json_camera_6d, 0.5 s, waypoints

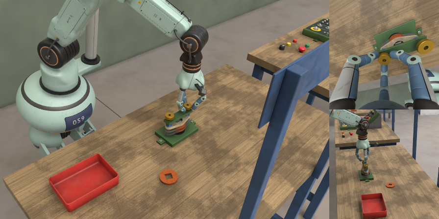R 81 -16 1146, -4 78 62, -99 -12 9, 28, tips 0 -22 147, 20 12 147, -17 10 147. Base. Camera 791, 5 -79 -61
{"arm": {"position": [0.081, -0.016, 1.146], "rotation": [-0.138, 0.611, -0.779, -0.990, -0.115, 0.085], "gripper": 0.028, "thumb": [0.000, -0.022, 0.147], "index": [0.020, 0.012, 0.147], "middle": [-0.017, 0.010, 0.147]}, "base": [0.000, 0.000, 0.000]}

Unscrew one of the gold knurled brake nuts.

{"arm": {"position": [0.081, -0.016, 1.146], "rotation": [-0.085, 0.617, -0.783, -0.996, -0.083, 0.043], "gripper": 0.009, "thumb": [0.000, 0.001, 0.136], "index": [-0.007, -0.005, 0.131], "middle": [0.008, -0.004, 0.131]}, "base": [0.000, 0.000, 0.000]}
